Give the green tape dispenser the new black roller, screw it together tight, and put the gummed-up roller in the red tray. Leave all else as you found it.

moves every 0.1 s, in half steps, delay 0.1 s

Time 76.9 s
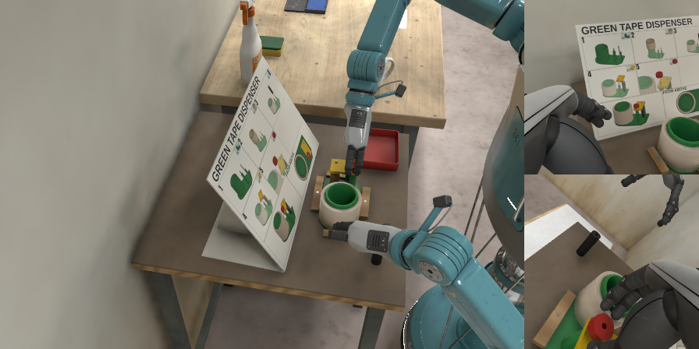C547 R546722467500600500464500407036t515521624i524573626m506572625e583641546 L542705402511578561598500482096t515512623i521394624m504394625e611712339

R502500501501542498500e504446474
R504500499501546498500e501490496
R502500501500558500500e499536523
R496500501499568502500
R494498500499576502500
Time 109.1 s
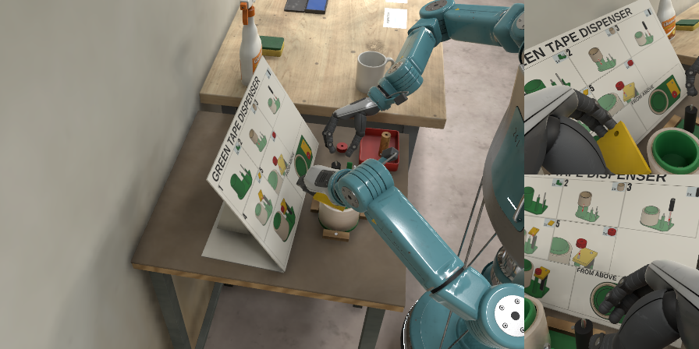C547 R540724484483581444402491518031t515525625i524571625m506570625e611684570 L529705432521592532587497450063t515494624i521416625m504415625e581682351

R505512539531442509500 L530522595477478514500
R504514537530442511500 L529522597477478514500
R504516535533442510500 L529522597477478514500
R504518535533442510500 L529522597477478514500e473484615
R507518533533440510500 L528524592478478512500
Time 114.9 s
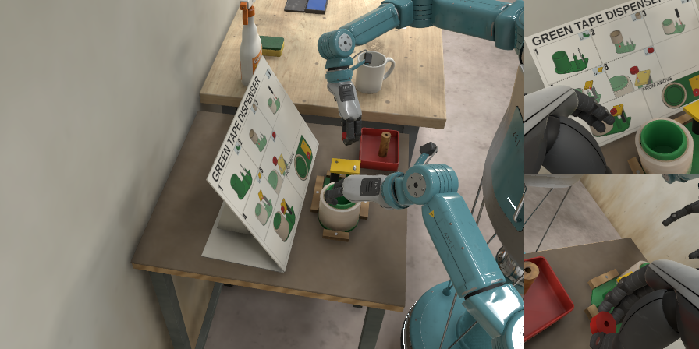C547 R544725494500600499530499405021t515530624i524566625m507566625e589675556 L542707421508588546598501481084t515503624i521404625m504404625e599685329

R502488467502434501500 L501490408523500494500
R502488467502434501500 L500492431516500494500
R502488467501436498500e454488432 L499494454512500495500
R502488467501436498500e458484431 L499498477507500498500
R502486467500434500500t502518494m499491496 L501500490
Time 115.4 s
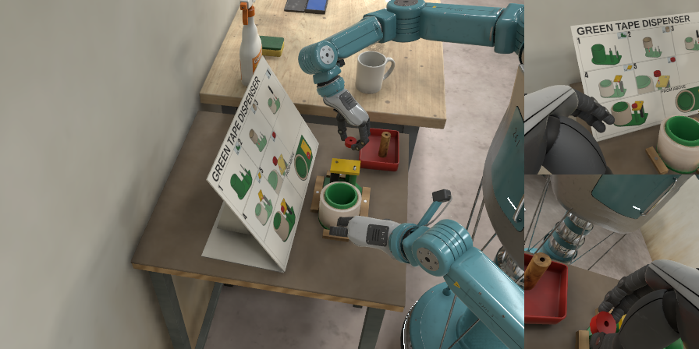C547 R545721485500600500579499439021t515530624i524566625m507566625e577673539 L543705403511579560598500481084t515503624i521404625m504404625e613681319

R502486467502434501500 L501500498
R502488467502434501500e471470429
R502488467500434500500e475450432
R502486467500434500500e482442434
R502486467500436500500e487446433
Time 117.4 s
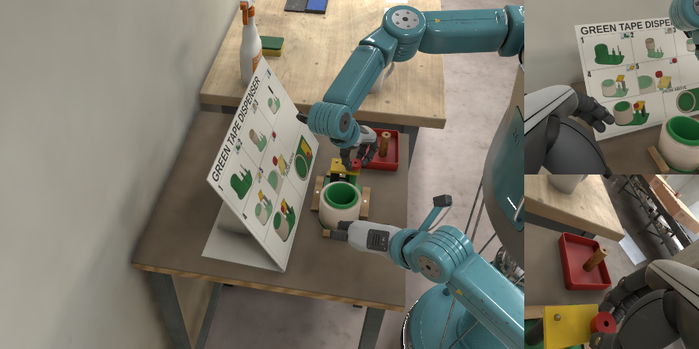C547 R546722467500600500582500557021t516530624i524566625m506565624e568660503 L543705402511579560598500481084t515503624i521404625m504404625e613681319

hold
R500502500
Rt500518494i498490497m500493498
hold
R500502500500502500500
R500502500500516500500
R500502500500536500500
R500504500500570500500e500510527
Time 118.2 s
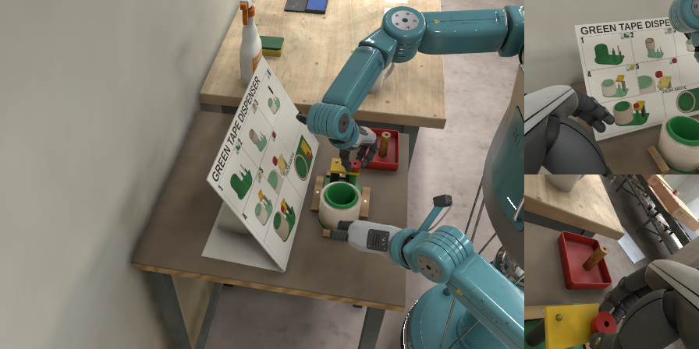C547 R546722467500600500586500551021t515530624i524566625m506565625e568661504 L543705402511579560598500481084t515503624i521404625m504404625e613681319

R502504501498598499500
R502502501498612501500e504508576
R500502500500614500500
R500502500500614500500e522500601
R502504501498616499500
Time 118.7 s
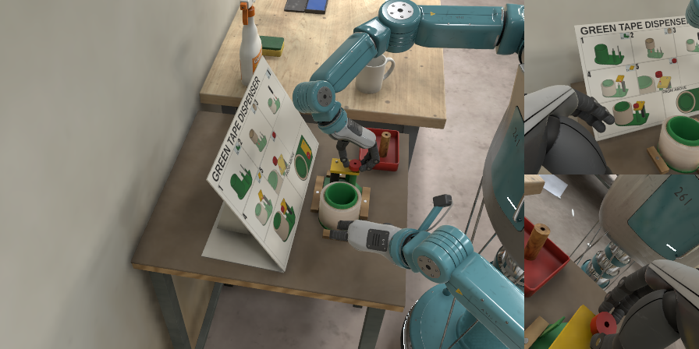C547 R546722467499600501593501464021t515529624i524565625m506565625e570662523 L543705403511579560598500481084t515503624i521404625m504404625e613681319

R502504501498616499500e538486608
R502502501498614499500
R502502501498612499500
R500502500498606499500t503519494e542460567
R501502498498588499500
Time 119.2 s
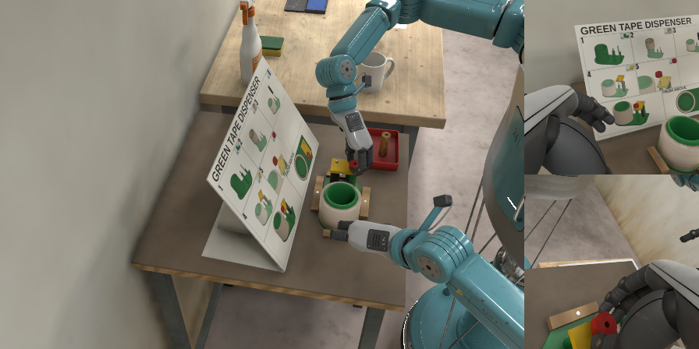C547 R546723467500600501518501402021t514529624i524565625m506565625e580656546 L543705402511579560598500481084t515503624i521404625m504404625e613681319

R501502498498568499500e519440514
R501502498498556499500
R502502501500552500500
R502504501500550500500e506448487
R504504501500550500500e505478497
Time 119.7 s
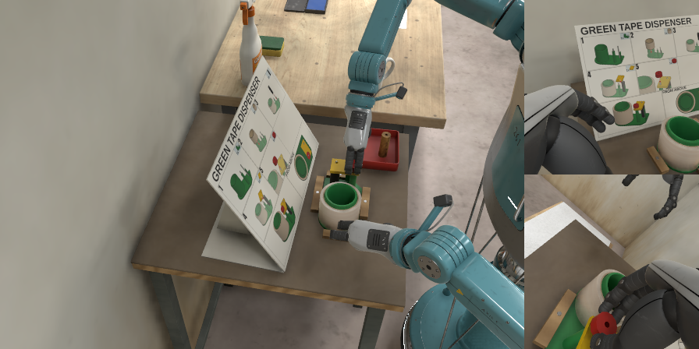C547 R546723467500600501461501408021t515529624i524565625m506565625e584640546 L543705402511579560598500481084t515503624i521404625m504404625e613681319

R504502499500550500500e502514509
R502502501500550500500
R500504500500552500500
R500504500501570498500
R501504498500592500500e472524468
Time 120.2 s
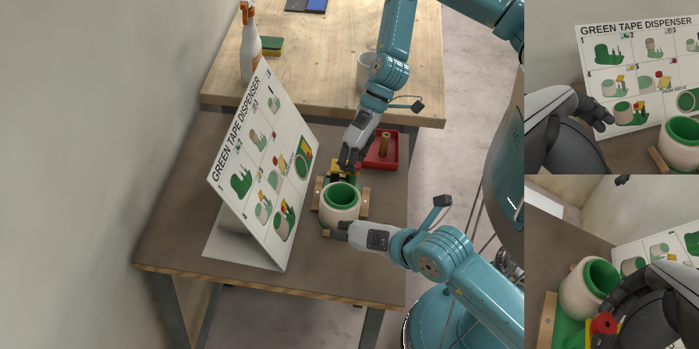C547 R546723467500600500423500436021t514530624i524565625m506565625e583646547 L543705402511579560598500481084t515503624i521404625m504404625e613681319

R501504498500608500500
R501502498500614500500e454512419
R500504500500616500500t504519495m500492497
R500502500502614501500e461514400
R500502500502594499500
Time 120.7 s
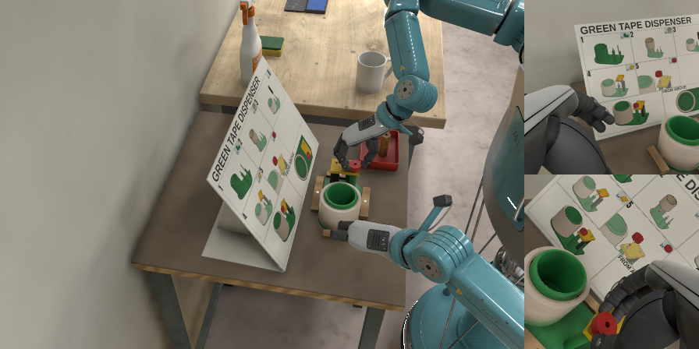C547 R546723467500600499404500528021t515529624i524565625m506565625e572650527 L543705402512579560598500481084t515503624i521404625m504404625e613681319

R501502498502564499500
R502502501502536499500
hold
hold
R500502500501498498500t503517495
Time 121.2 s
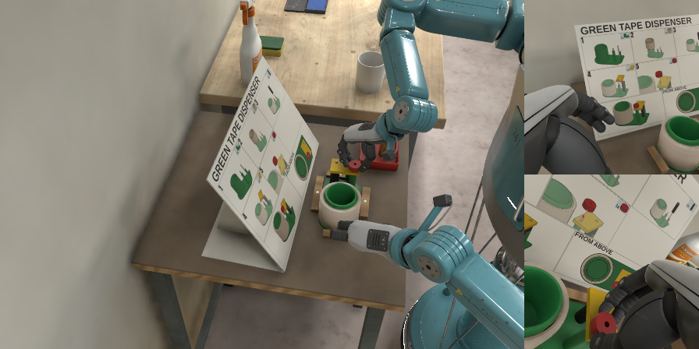C547 R546723467499600500423500564021t515529624i524565625m506565625e570652519 L543705402511579560598500481084t515503624i521404625m504404625e613681319

Rt501508498i499496499m500497499
R500500500500496500500t500499500i500501500m500501500
R500500500500492500500
R502500501500482500500t500499500i500501500m500502500
R502500501501466498500t500498500i500502500m500502500
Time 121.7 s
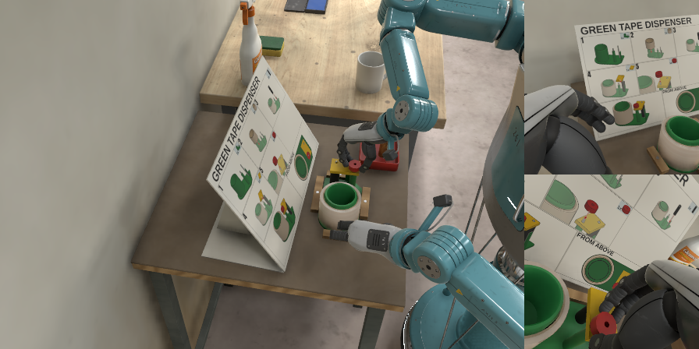C547 R546723467500600500420500560024t515528625i524567625m506567625e570652521 L543705402511579560598500481084t515503624i521404625m504404625e613681319

R500500500501434498500t500496500i500504500m500504500e516482551
R499500502500404500500t500493500i500506500m500506500
R499498502500390500500i500504500e539486593
R499498502500388500500t500497500i500501500m500502500
R500500500498388499500e546486581
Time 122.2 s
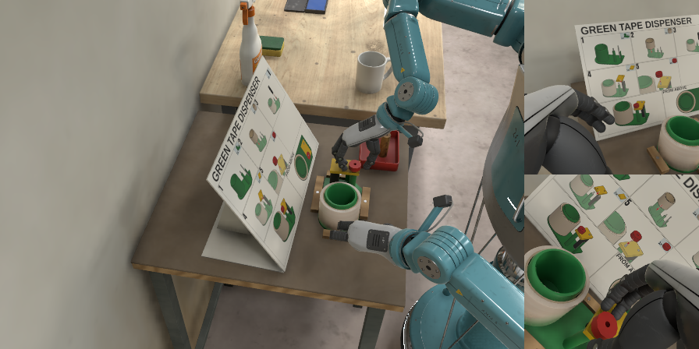C547 R546723467500600501401500490037t515521625i524573625m506573625e578648540 L543705402511579560598500481084t515503624i521404625m504404625e613681319

R502500501498392499500
R499498502498412499500e525466527 Le501500498
R498498501498434499500
R496498499498448499500
R498498499500452500500
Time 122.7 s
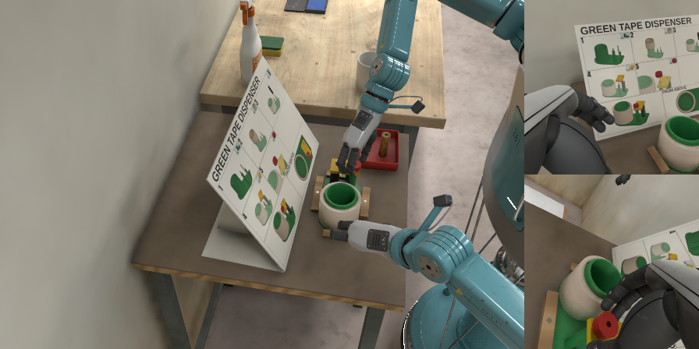C547 R546723467500600501438501421037t515521625i524572625m506573625e584641546 L543705402511579560598500481084t515503624i521404625m504404625e613680319

R498500501500450500500e498512501
R498500501500446500500
R498502499500442500500
R500500500500440500500
R502500501500430500500
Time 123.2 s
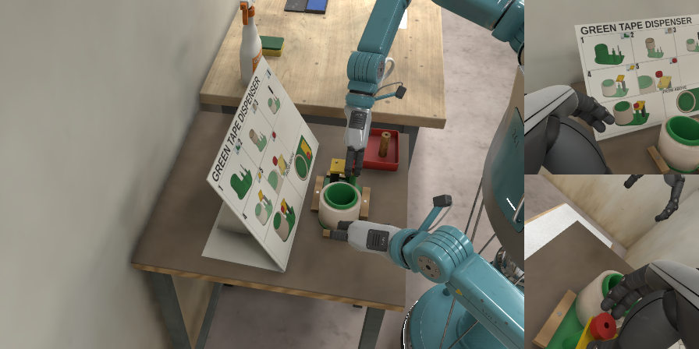C547 R546723467500600501482501402037t515521625i524572625m506573625e582651548 L543705403511579560598500481084t515503624i521404625m504404625e613681319

R502500501500410500500e471552464
R500502500500394500500
R499500498500388500500e456530418
R501502498500388500500
R501500498502386501500e461512394
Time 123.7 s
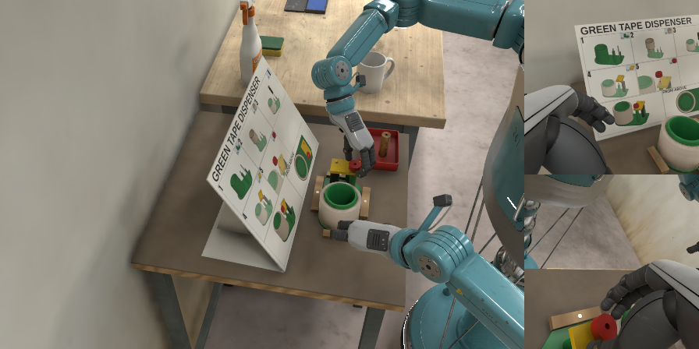C547 R546722467500600500564500423037t515521625i524572625m506573625e573662532 L543705402512579560598500481084t515503624i521404625m504404625e613681319

R500500500502386501500
R500500500502386501500e479496396
R500502500504386501500
R498502499503384503500e495486421
R498504499503400503500
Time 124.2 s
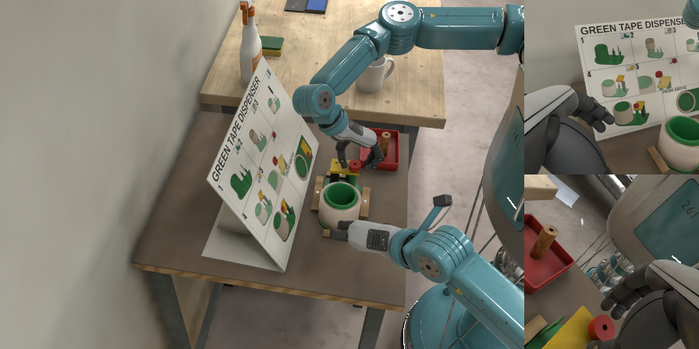C547 R546722467501600499599499515037t515521625i524572625m506573625e568662508 L543705402511579560598500481084t515503624i521404625m504404625e613680319

R498502501503430503500
R498502501501460502500
R499502502501482502500
hold
hold
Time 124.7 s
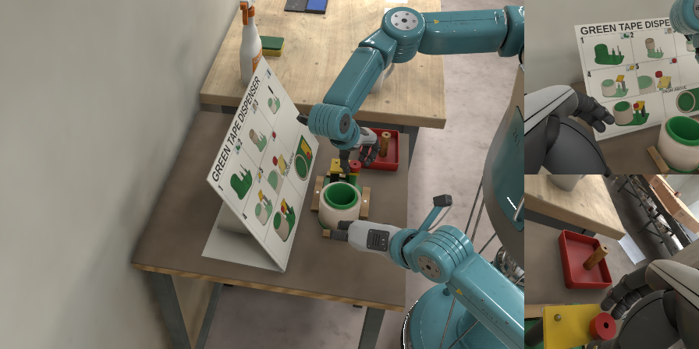C547 R546723467500600500581500558037t515521625i524572625m506573625e568660504 L543705402511579560598500481084t515503624i521404625m504404625e613680319

R498496501t500504500i500499500m500499500
R498494501t500506500i500496500m500496500
Rt500506499
Rt500505499i500496500m500496500
Rt499500500i500496500m500496500
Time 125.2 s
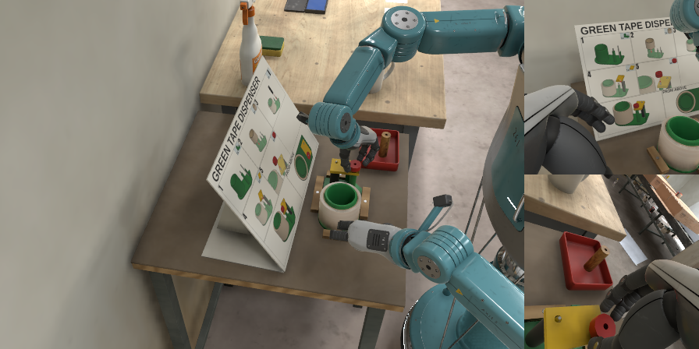C547 R546722467500600500582500558028t515526624i524569625m506569625e568660504 L543705402511579560598500481084t515503624i521404625m504404625e613680319

Rt500499500i500496500m500496500
Ri500496500m500496500
Ri500496500m500496500
Ri500498500m501500500
Rt500507499i499498499m500498499
Rt501515496i499495498m500495497
R498500499500502500500t502520494i498492497m499492496
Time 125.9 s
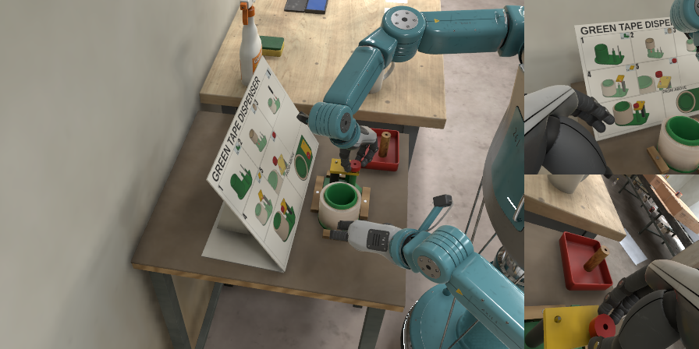C547 R546722467500600500582500558022t515527624i524564625m506564625e568660504 L543705402511579560598500481084t515503624i521404625m504404625e613680319

R500500500500516500500m500492497
R500498500500536500500i499491497m500492497e501498511
R500498500500570500500t501517495
R500500500500598500500
R500500500498610499500t502517495e505508573
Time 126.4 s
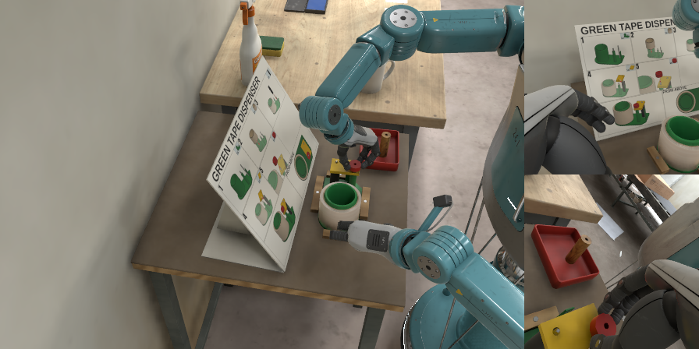C547 R546722467500600501599500514021t514528624i525563625m506564624e568662509 L543705402511579560598500481084t515503624i521404625m504404625e613680319

R500500500498612499500
R500498500500614500500e518500598
R500498500500614500500e527492602
R500500500498614499500
R500500500498614501500e543480599
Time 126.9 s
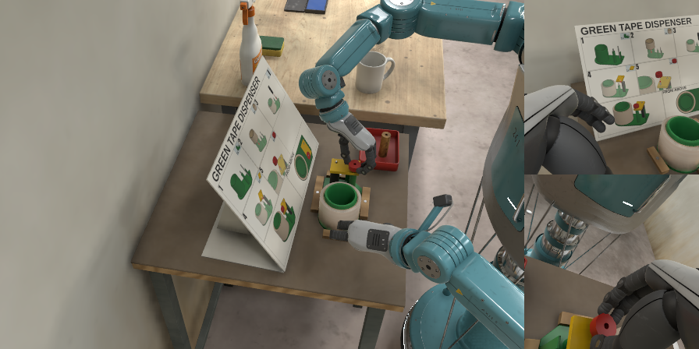C547 R546722467500600501563501422021t514528624i525563625m506564624e574661534 L543705402511579560598500481084t515503624i521404625m504404625e613680319

R500498500499610502500
R500500500500604500500e540456562
R500500500498586501500
R500498500498566501500t504517495i498492498e519442514
R500498500500556500500
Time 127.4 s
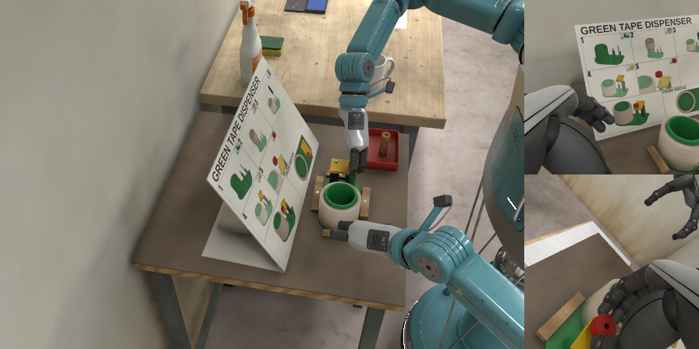C547 R546722467500600500483500402021t514528624i524563625m506564624e583650548 L543705402511579560598500481084t515503624i521404625m504404625e613680319

R500500500500554500500
R502500499500552500500
R502500501500548500500e503462484
R502500499501548498500e502510509
R500500500498548499500
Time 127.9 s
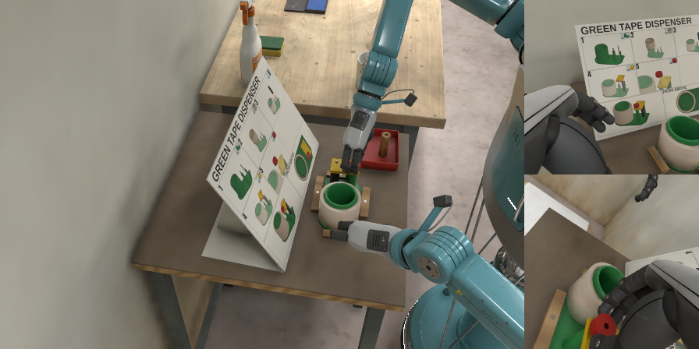C547 R546723467500600501441501419021t515528624i524563625m506564624e584639545 L543705402512579560598500481084t515503624i521404625m504404625e613681319

R500500500498548499500
R500500500500566500500
R500500500502590501500
R498500499500606500500e462518445
R498500499500612500500
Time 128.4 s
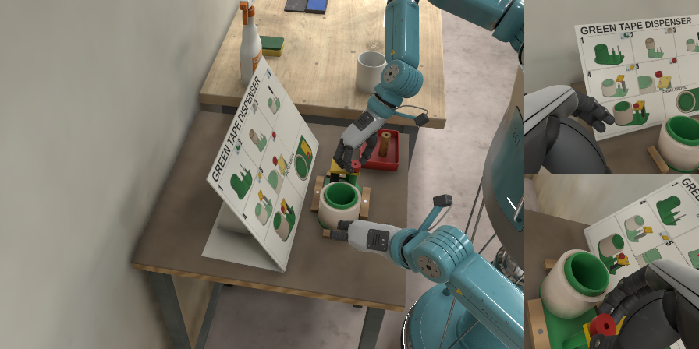C547 R546723467501600500403501474021t515528624i524563625m506564624e579646541 L543705402511579560598500481084t515503624i521404625m504404625e613680319

R500500500502616501500e455512407
R500500500502616501500e461514402
R500500500502596501500
R502500501502568501500
R502500501502538499500
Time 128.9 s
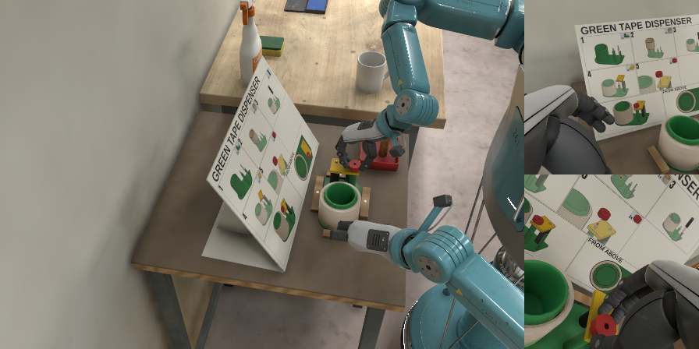C547 R546722467499600499419500558021t515528624i524563625m506564624e571650521 L543705402511579560598500481084t515503624i521404625m504404625e613680319

R502500501502516499500
hold
hold
R500498500t502512497i499494498m500494498
R500498500500496500500t501504499i500498499m500498499
R500498500500494500500t500499500i500501500m500501500
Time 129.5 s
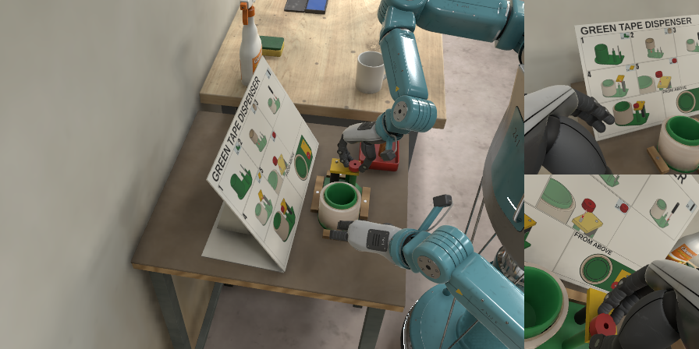C547 R546722467500600500423500564021t515528624i524563625m506564625e570650519 L543705402511579560598500481084t515503624i521404625m504404625e613680319

R500496500500492500500t500499500i500501500m500501500
R500496500500484500500t500498500i500502500m500502500e504488514
R500498500500468500500t500498500i500502500m500502500
R500500500500434500500t500495500i500507500m500505500
R500500500501404498500m500505500e528486581
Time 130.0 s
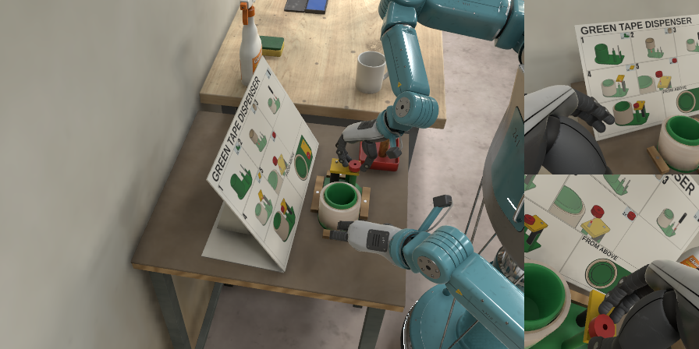C547 R546722467500600500412500547028t515524624i525567625m506567625e572648525 L543705402511579560598500481084t515503624i521404625m504404625e613681319

R502500501501390498500t500497500i499505500m500504500e538484595
R502500501498386499500
R500500500498388499500e546488583
R499500502498392499500
R500500500498412499500e525466522
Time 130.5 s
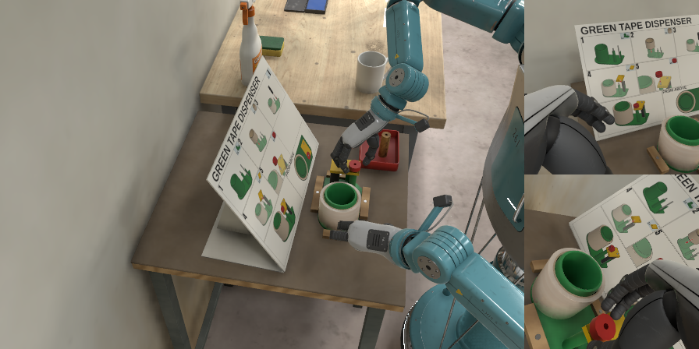C547 R546722467500600501412501452037t515521624i524573625m506572625e582644546 L543705402511579560598500481084t515503624i521404625m504404625e613680319

R500500500498434499500
R498498499500448500500
R498498501500452500500e502484494
R498498501500450500500e498522508
R498500501500448500500
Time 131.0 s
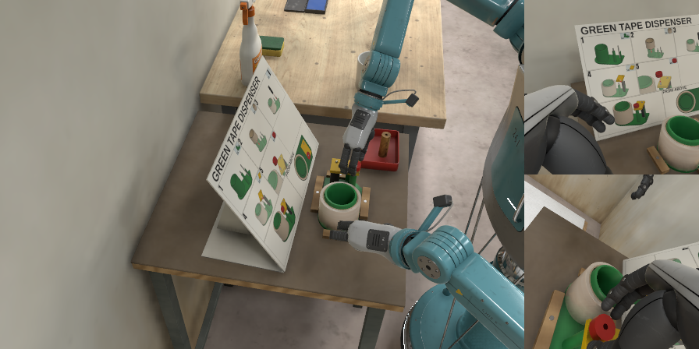C547 R546722467500600501452501412037t515521624i524573625m506572625e584640546 L543705402511579560598500481084t515503624i521404625m504404625e613681319

R500502500500444500500
R502502501498442499500
R501500498500434500500
R500500500500414500500e474550469
R500500500500394500500
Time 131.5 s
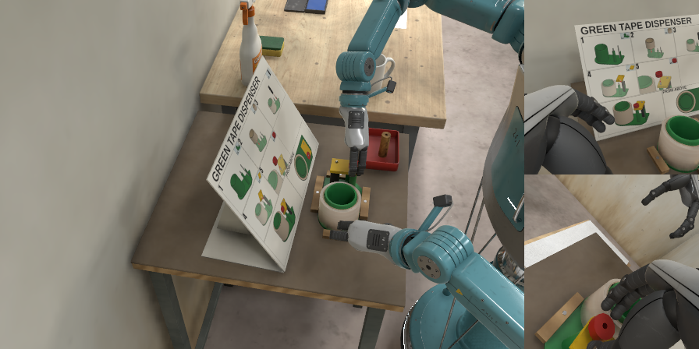C547 R546722467500600501506501400037t515521624i524573625m506572625e580656545 L543705402511579560598500481084t515503624i521404625m504404625e613680319

R501500498500386500500e455532420
R501502498500386500500
R501500498500386500500e461510394
R500500500502384501500
R500500500503384503500
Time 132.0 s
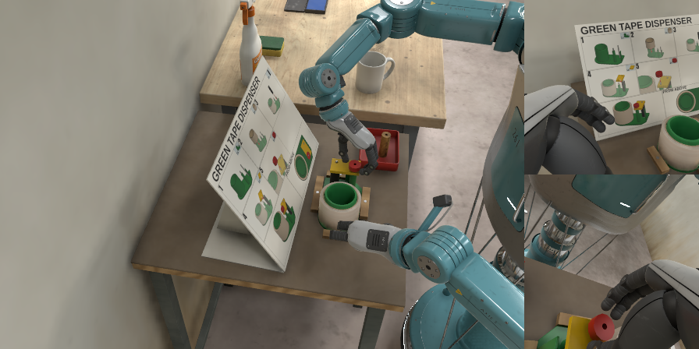C547 R546722467501600499588499453037t515521624i524573625m506572625e570662522 L543705402511579560598500481084t515503624i521404625m504404625e613680319

R500502500503386503500e486494408
R498504501504386501500
R498502501503398503500
R498502501503426503500e500488466
R498502501503456503500
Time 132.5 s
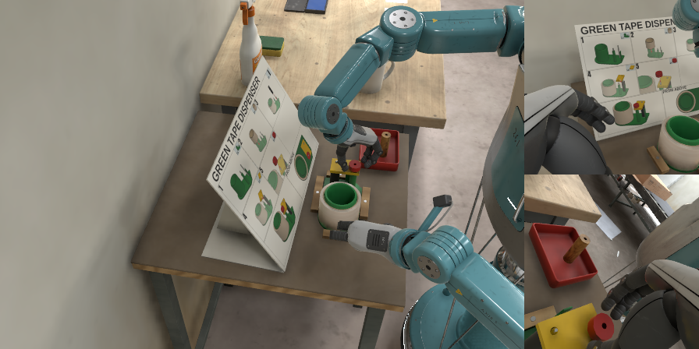C547 R546722467501600499589500547037t515521624i524573625m506572625e568660505 L543705402512579560598500481084t515503624i521404625m504404625e613680319

hold
hold
R500500500500500500500
hold
hold
Rt500504500i500496500m500496500
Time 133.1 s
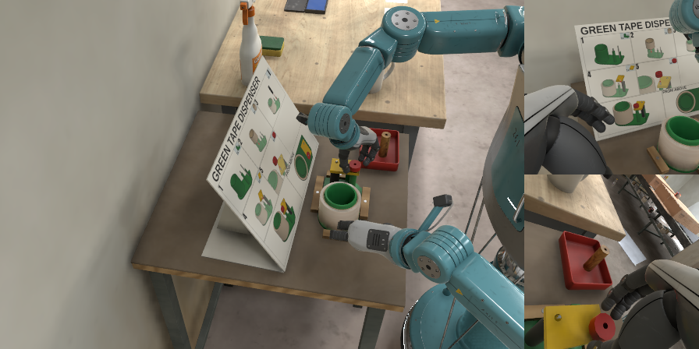C547 R546722467501600500582500558037t515521624i524573625m506572625e568660503 L543705402511579560598500481084t515503624i521404625m504404625e613681319

hold
Rt500504500i500496500m500496500
Rt500503500i500496500m500496500
Rt500503500i500496500m500496500
Rt500503500i500496500m500496500
Rt500498500i500496500m500496500
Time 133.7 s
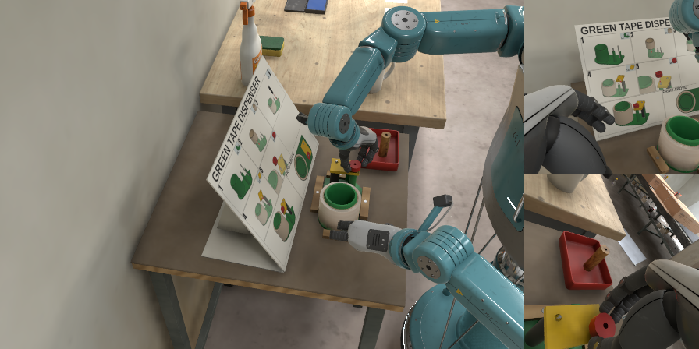C547 R546722467500600500582500558025t515525624i524565626m506564625e568660503 L543705402511579560598500481084t515503624i521404625m504404625e613681319

Rt500501500i500499500m500499500
Rt501510498i500497499m500497499
R498500499t501518495i499494497m500494497
R498500499500506500500t502519494i499492497m499492496
R500498500500522500500t502518495i499490498m499491497
R502498501500546500500
R501498502500578500500e500504535
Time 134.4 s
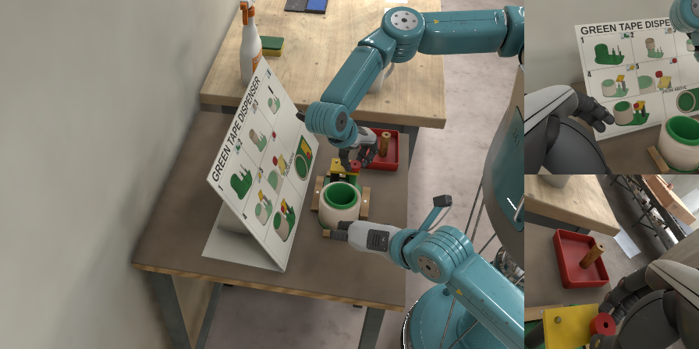C547 R546722467500600500590500543021t515528624i524564625m506564625e568661505 L543705402511579560598500481084t515503624i521404625m504404625e613681319

R499500502500602500500t502518495i498491497
R500500500500612500500e508504578
R500500500499614502500
R500500500499614502500e523496603
R500500500498614499500
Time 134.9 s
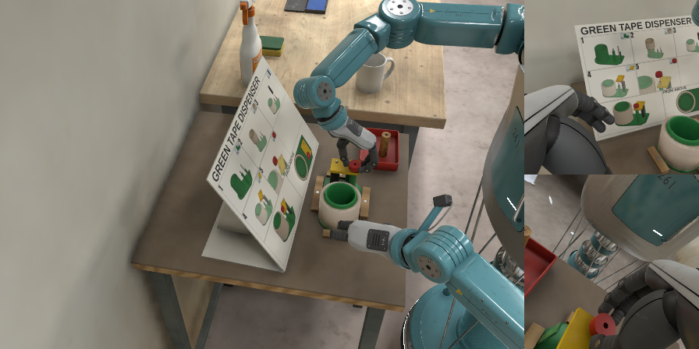C547 R546723467499600501586501449021t515528624i524564625m506563625e571662525 L543705402511579560598500481084t515503624i521404625m504404625e613681319

R500500500498614499500e538486601
R500500500498612499500
R500500500498608501500e543466578
R500500500499600502500
R502498501498582501500
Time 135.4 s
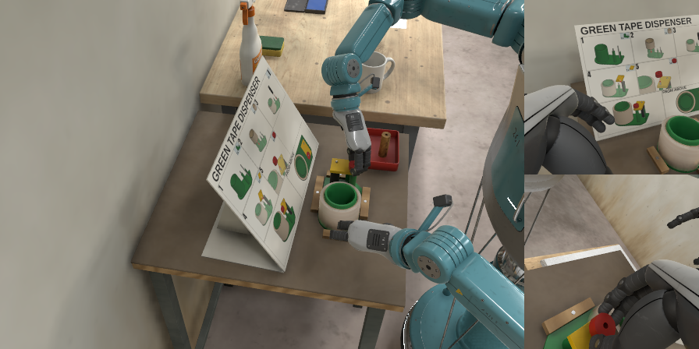C547 R546723467500600501504501400021t515528624i524564625m506563625e581654546 L543705402511579560598500481084t515503624i521404625m504404625e613680319

R502498501498564501500e518436510
R500500500498554499500
R501500498500552500500e505416470
R502500499500550500500e503434470
R502500501501546498500
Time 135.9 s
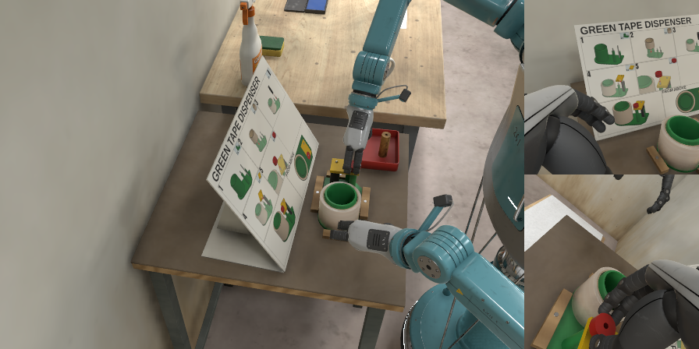C547 R546723467499600501458500409021t515528624i524564625m506563625e583640545 L543705403512579560598500481084t515503624i521404625m504404625e613680319

R502500499499544498500e501514511
R502500499500544500500e497546522
R500500500500546500500e496556522
R498500499500562500500e489558509 Le500502500
R498500499500590500500
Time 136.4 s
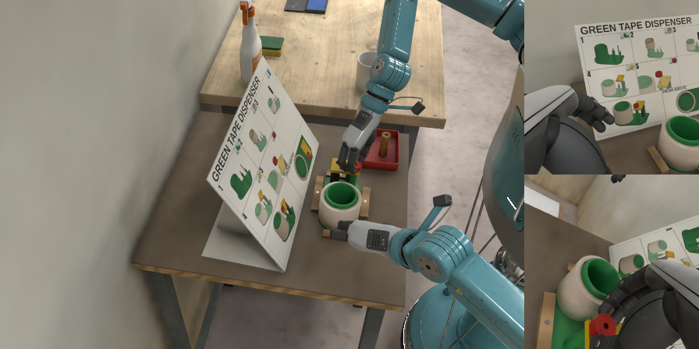C547 R546723467500600501420501439021t515528624i524564625m506563625e583646547 L543705402512579560598500481084t515503624i521404625m504404625e613681319

R500500500500610500500
R500500500500616500500e454516423
R500500500500616500500
R500500500502616501500e460506398
R500500500502596501500e472498412
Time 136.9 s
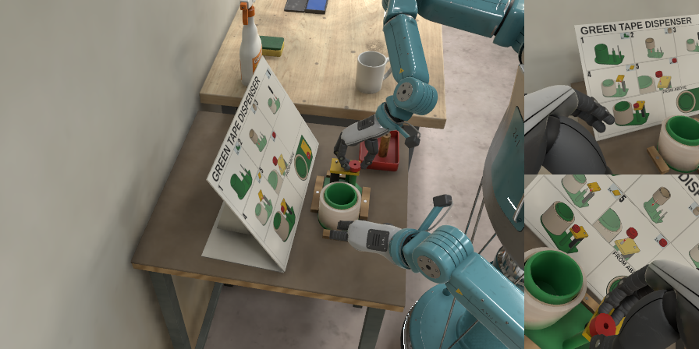C547 R546723467500600499407501536021t515528624i524564625m506563625e572651528 L543705402511579560598500481084t515503624i521404625m504404625e613681319

R500498500502568501500
R502500501502538499500
R502500501501516498500
hold
Rt504518495m500492496
